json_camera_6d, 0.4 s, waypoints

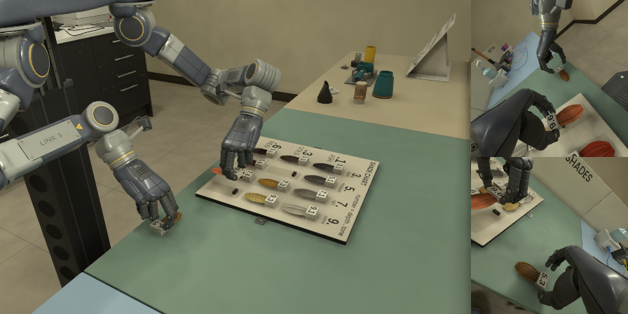R -171 132 783, 1 88 48, 85 24 -46, 46, tips 15 16 124, 24 77 126, 6 78 125, -10 40 66, -21 39 59. L 0 34 878, 2 88 48, 49 -42 76, 27, tips 15 -24 124, 24 -65 126, 6 -66 125, -10 -43 56, -22 -42 51. Base. Camera 524, -2 -88 -48
{"right": {"position": [-0.171, 0.132, 0.783], "rotation": [0.519, -0.417, 0.746, 0.855, 0.239, -0.460], "gripper": 0.046, "thumb": [0.015, 0.016, 0.124], "index": [0.024, 0.077, 0.126], "middle": [0.006, 0.078, 0.125], "ring": [-0.010, 0.040, 0.066], "little": [-0.021, 0.039, 0.059]}, "left": {"position": [0.000, 0.034, 0.878], "rotation": [-0.874, -0.220, 0.433, 0.486, -0.424, 0.764], "gripper": 0.027, "thumb": [0.015, -0.024, 0.124], "index": [0.024, -0.065, 0.126], "middle": [0.006, -0.066, 0.125], "ring": [-0.010, -0.043, 0.056], "little": [-0.022, -0.042, 0.051]}, "base": [0.000, 0.000, 0.000]}

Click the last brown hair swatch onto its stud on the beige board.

{"right": {"position": [-0.171, 0.137, 0.786], "rotation": [0.519, -0.417, 0.746, 0.855, 0.239, -0.460], "gripper": 0.046, "thumb": [0.015, 0.016, 0.124], "index": [0.024, 0.077, 0.126], "middle": [0.006, 0.078, 0.125], "ring": [-0.010, 0.040, 0.066], "little": [-0.021, 0.039, 0.059]}, "left": {"position": [0.000, 0.041, 0.880], "rotation": [-0.878, -0.225, 0.422, 0.478, -0.429, 0.767], "gripper": 0.012, "thumb": [0.017, -0.045, 0.118], "index": [0.022, -0.053, 0.122], "middle": [0.006, -0.058, 0.123], "ring": [-0.010, -0.043, 0.056], "little": [-0.021, -0.041, 0.052]}, "base": [0.000, 0.000, 0.000]}
